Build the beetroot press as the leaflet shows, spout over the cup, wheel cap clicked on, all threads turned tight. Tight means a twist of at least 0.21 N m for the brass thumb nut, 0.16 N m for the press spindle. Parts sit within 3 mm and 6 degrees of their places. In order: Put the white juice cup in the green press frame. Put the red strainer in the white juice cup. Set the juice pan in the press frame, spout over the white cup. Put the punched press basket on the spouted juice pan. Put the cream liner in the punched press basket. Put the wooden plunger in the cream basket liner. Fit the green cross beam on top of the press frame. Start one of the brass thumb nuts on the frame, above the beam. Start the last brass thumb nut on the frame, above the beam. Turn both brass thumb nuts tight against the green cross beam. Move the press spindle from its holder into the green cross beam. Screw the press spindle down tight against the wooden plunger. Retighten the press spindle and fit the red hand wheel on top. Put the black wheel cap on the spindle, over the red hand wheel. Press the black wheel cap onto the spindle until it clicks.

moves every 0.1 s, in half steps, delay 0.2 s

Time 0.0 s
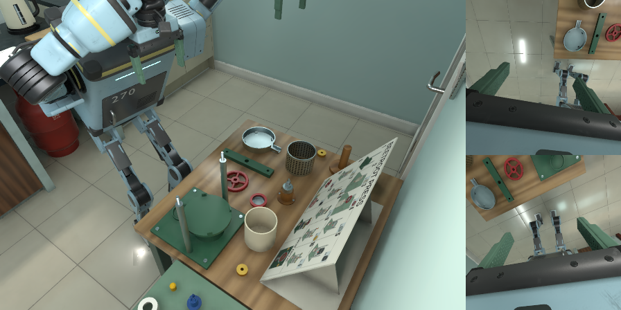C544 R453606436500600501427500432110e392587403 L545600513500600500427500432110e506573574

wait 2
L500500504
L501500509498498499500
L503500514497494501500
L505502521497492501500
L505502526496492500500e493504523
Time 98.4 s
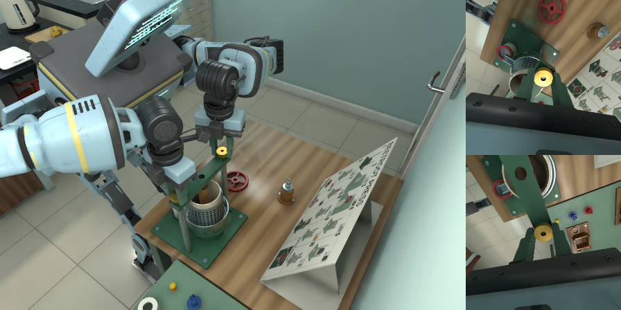C544 R465645364500600499567499425029e393583336 L490645399499600500594501465028e522612466

hold
R501500503500500500512 L500500500500500500513
hold
hold
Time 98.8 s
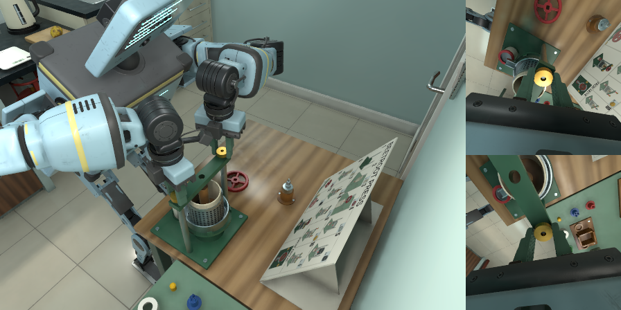C544 R465645365500600499566499425034e393583337 L490645399499600500593501464030e522612466

hold
R499500497500472500500 L500500500500474500500e499472513
R498500499500426500500 L500500500500428500500e498460516
R500500500500396500500 L499500502500396500500
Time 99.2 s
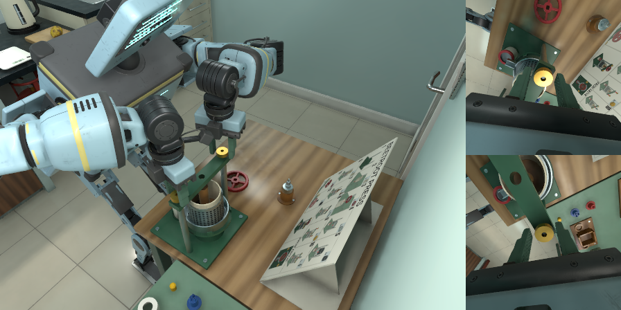C544 R465645365500600499572499431041e393584336 L490645399499600500596501471041e522609467

R500500500500388500500 L497500501500388500500e497480507
R500500500500388500500 L500500500500386500500
R498500499500386500500 L500500500500386500500e495476507
R500500500498386499500 L501500498500386500500
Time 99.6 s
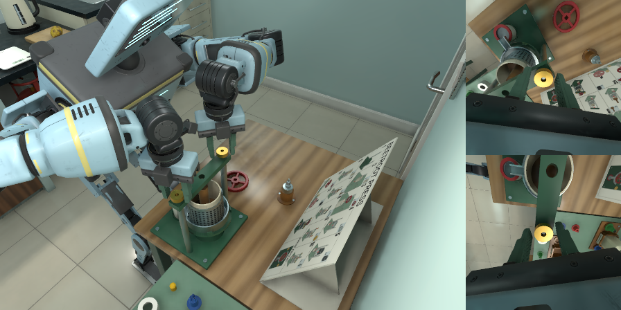C544 R465645365501600500600499505041e394590333 L489645399499600500586501551041e521604468

R500500500498386499500 L500500500500386500500e493476506
R500500500500386500500 L500502500500386500500
R500500500500388500500e505518493 L500498500500386500500e492476505
R500500500500390500500 L500498500500388500500
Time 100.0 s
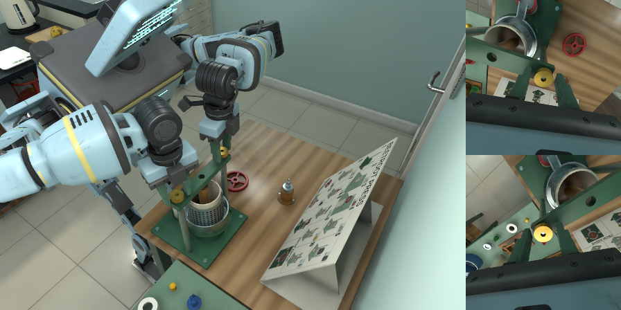C544 R465645365501600501560499580041e395596330 L489645399500600500517500599041e520599470

R500500500498392499500 L500500500500394500500
R501500498498394499500e506514496 L500502500500394500500
R500500500500392500500 L500500500500390500500
R500500500499388502500 L500498500500388500500
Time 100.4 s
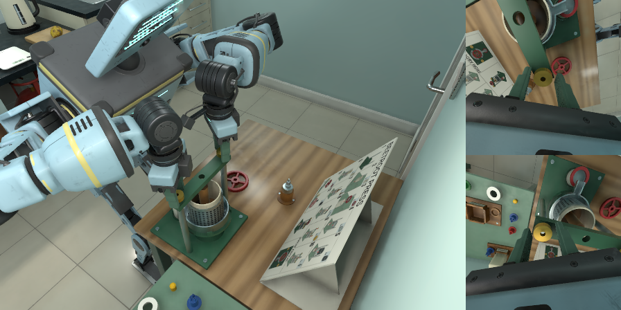C544 R465645365501600501492499600041e396599329 L489645399500600500447500585041e519595471

R500502500500386500500 L500500500500388500500e488474504
R500500500500386500500 L500500500500386500500
R498500499498386499500e505512498 L500500500500386500500e485472505
R500500500498386499500 L500500500500386500500
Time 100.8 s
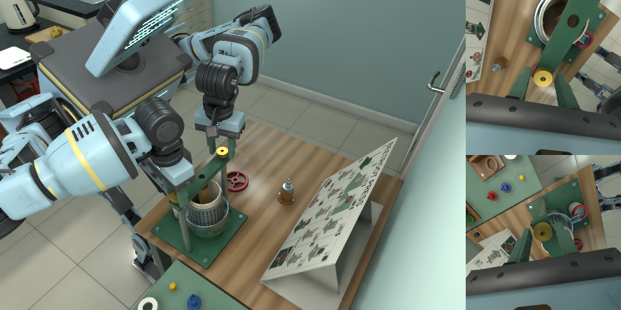C544 R465645365500600502414499551041e398604328 L490645399500600500400500505041e516589471

R502500501500386500500 L500500500500386500500e483470506
R503500499499386502500 L500500500500386500500
R500500500498386499500e507514498 L500500500500388500500e478468507
R500502500500386500500 L500500500499388502500
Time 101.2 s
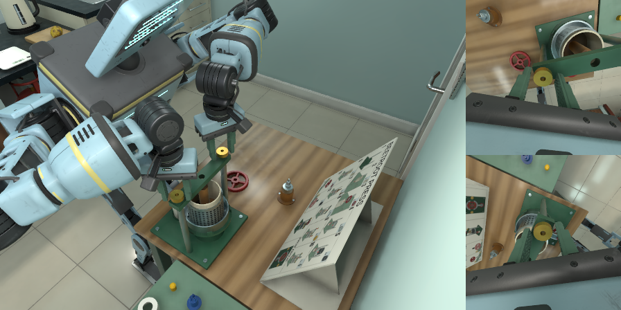C544 R465645365499600501406500467041e400608327 L490645399499600501432500427041e512583472

R498500499499386502500 L500498500500386500500e474466505
R500500500498388499500 L500498500500386500500
R500500500498386499500e504512500 L500500500500386500500e467464502
R500502500499404502500 L499502502500404500500
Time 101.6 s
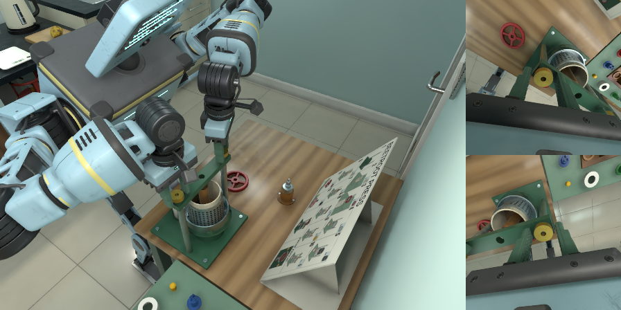C544 R465645365500600500464500407041e401611327 L490645399499600500511500401041e507576473

R500500500500448500500 L500500500500450500500
L500500500500486500500
hold
hold
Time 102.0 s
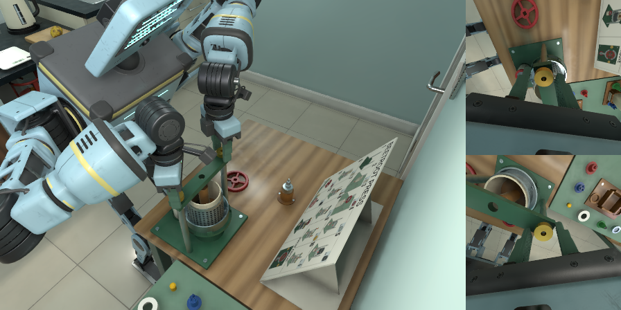C544 R465645365500600500508500400041e402613326 L490645399498600500553501415041e503572473

R500498500500500500460 L500498500500500500460
hold
hold
hold
